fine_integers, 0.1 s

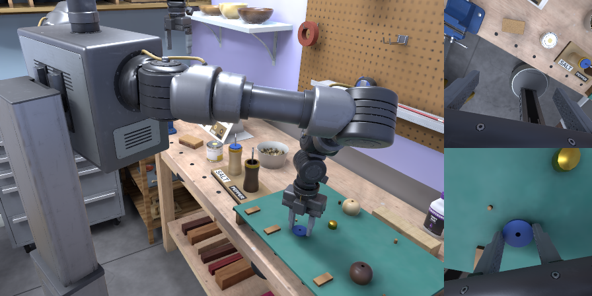R 392 -421 79, 0 0 -100, 18 -98 0, 43. L 555 289 468, 0 0 -100, 0 -100 0, 110. Base. Camera -319 -783 725, 65 61 -45, 69 -72 1
39248,-42090,7881,-31274,-2903,-28,4266,55460,28946,46789,31415,2,0,11000,0,0,0

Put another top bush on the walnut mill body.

39283,-42060,8263,-31268,-2968,-22,3243,55464,28978,46780,31411,-2,1,11000,-1,-1,3
